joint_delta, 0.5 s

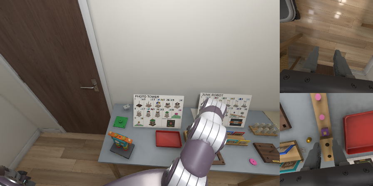R joints 52 57 34 67 1 23 -33, 320 -523 870, 0 1 -100, 34 94 1, 31. L joints 52 62 24 66 0 28 -71, 338 548 880, -1 -1 -100, 32 95 -1, 38. Torso joints 858. Base. Head -17 43. Camera 21 -24 1739, 70 -21 -68, -29 -96 0

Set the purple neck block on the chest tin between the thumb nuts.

R505506506500499488500497 B500500500 E500500
